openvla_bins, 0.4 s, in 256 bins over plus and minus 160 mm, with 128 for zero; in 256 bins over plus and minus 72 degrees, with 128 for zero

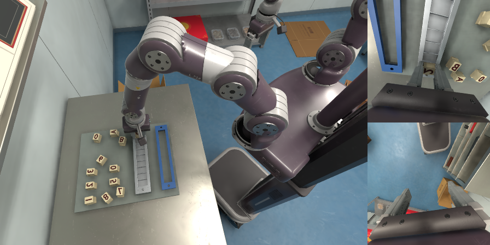R 293 -317 859, -1 51 86, -76 55 -33, 94. L -184 47 844, -11 45 89, -98 10 -17, 29. Base. Camera 806, 1 -51 -86

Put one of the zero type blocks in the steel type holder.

128 128 128 128 128 128 255 128 127 125 128 128 128 109 128 128 128
